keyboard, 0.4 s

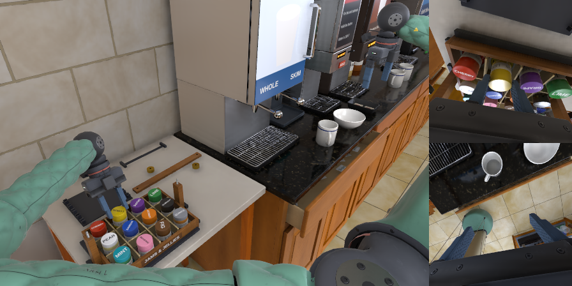R 560 389 1012, 0 100 0, 82 0 58, 110. L -305 647 659, 31 90 -30, 70 0 71, 42. Base. Camera 717, -1 53 85, 100 2 0

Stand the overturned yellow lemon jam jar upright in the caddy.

L> f8 x10
